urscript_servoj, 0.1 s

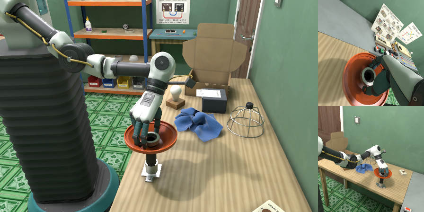R joints 45 16 43 -25 -103 109, 494 -488 142, -2 -1 -100, -56 -83 2, 63, tips 15 8 124, 24 85 125, 6 85 125, -10 41 61, -22 40 55. Torso joints 448. Base. Camera 496 -1055 574, 4 87 -49, 100 -6 -1
servoj([0.7840, 0.2779, 0.7506, -0.4279, -1.7997, 1.8948])
rq_move(89)
set_thumb([0.015, 0.008, 0.124])
set_index([0.024, 0.085, 0.125])
set_middle([0.006, 0.085, 0.125])
set_ring([-0.010, 0.041, 0.061])
set_little([-0.022, 0.040, 0.055])
set_torso([0.448])
set_base([0.000, 0.000, 0.0000])

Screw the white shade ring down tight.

servoj([0.6759, 0.2845, 0.9428, -0.4389, -1.7575, 1.6946])
rq_move(101)
set_thumb([0.015, 0.010, 0.124])
set_index([0.024, 0.084, 0.125])
set_middle([0.006, 0.083, 0.125])
set_ring([-0.010, 0.040, 0.066])
set_little([-0.021, 0.039, 0.058])
set_base([0.000, 0.000, -0.0002])
